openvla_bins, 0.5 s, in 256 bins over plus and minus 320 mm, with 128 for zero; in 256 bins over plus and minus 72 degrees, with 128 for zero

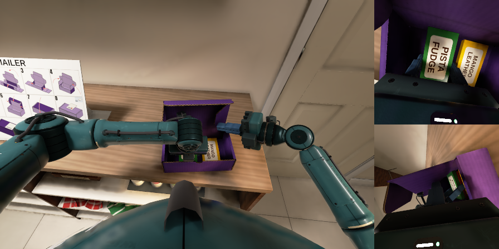R 110 8 542, -84 -13 53, 27 75 61, 0. L 2 100 592, -2 38 92, 100 -1 2, 62. Base. Head -1 48. Camera 525, 0 -67 -74

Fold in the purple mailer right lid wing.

131 129 127 128 126 125 0 128 128 128 128 128 128 121 128 128 128 128 128
